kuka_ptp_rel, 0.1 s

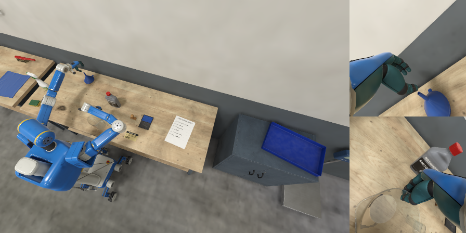R joints 84 55 -62 122 -99 94 -97, 459 -64 119, -31 0 -95, 95 0 -31, 0, tips 16 38 125, 22 52 125, 5 51 125. L joints 79 40 -28 40 46 -58 9, 855 326 214, 30 1 -95, -95 -5 -30, 43, tips 15 -18 125, 21 -76 126, 4 -76 125. Torso joints 567. Base. Camera 42 -968 1477, 42 14 -90, 32 -95 0

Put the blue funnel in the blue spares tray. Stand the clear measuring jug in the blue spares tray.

L: PTP_REL {A1 -0.64, A2 -0.03, A3 0.08, A4 -0.54, A5 -0.36, A6 1.04, A7 0.29}
L: GRIP(43.8)
